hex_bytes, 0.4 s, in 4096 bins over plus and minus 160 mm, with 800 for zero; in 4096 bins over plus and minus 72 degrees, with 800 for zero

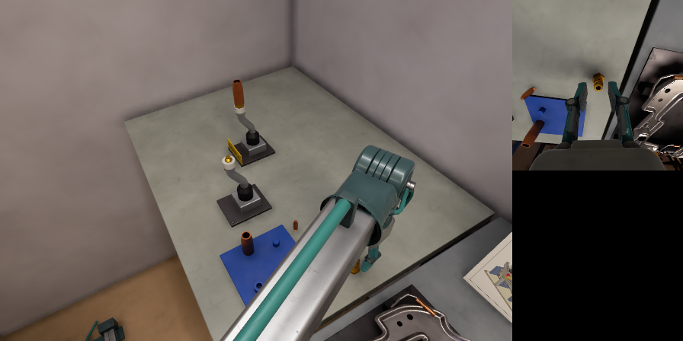R 160 575 328, 0 100 0, 64 0 -77, 36. Base. Camera 623, -5 71 71, 100 7 0

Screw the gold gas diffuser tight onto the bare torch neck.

7FA8068FB800800807A07800800800
